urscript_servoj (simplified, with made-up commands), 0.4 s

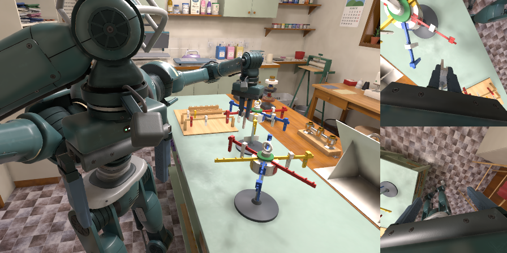R joints 148 70 -111 110 -60 115 -117, 331 -344 1290, -1 0 -100, -35 -94 0, 110. L joints 82 74 -61 118 -82 111 -59, 367 339 1160, 0 1 -100, -97 24 0, 16. Torso joints 490. Base. Camera 503 -538 1511, -35 83 -44, 92 40 3
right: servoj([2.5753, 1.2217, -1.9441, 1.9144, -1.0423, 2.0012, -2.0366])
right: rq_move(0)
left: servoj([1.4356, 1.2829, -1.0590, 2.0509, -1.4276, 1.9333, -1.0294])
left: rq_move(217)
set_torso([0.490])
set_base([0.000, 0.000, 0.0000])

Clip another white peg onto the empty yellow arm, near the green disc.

right: servoj([2.5707, 1.2292, -1.9483, 1.9251, -1.0482, 1.9928, -2.0360])
left: servoj([1.6138, 0.9425, -1.2997, 2.0322, -1.4067, 1.8308, -1.2460])
left: rq_move(254)
set_torso([0.494])
